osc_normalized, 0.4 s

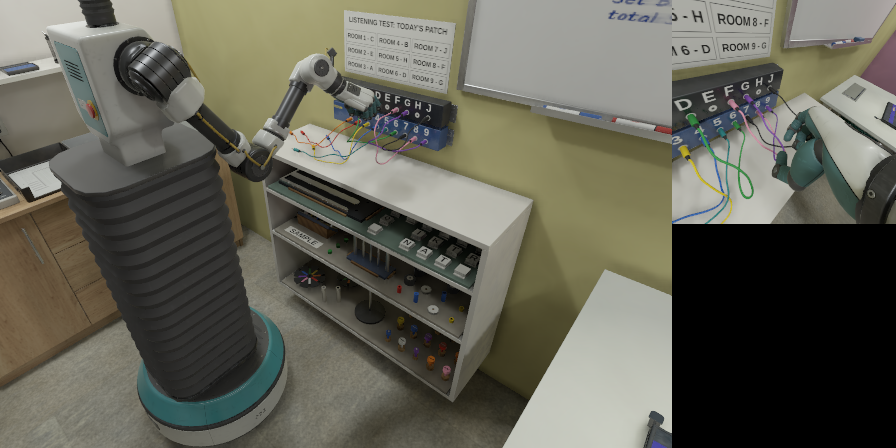R 553 -308 1072, 40 13 -91, 47 -88 8, 8, tips 18 31 106, 18 64 107, 7 43 74, -10 40 66, -21 39 60. Base. Camera -397 -1082 1549, 59 56 -58, 68 -73 -3

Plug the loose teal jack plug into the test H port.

[-0.011, 0.004, 0.007, 0.000, -0.002, 0.000, 0.84, 0.000, 0.000, 0.000, 0.000, 0.000, 0.000, 0.000, 0.000, 0.000, 0.000, 0.000, 0.000, 0.000, 0.000, 0.000, 0.153, 0.310, 0.000]
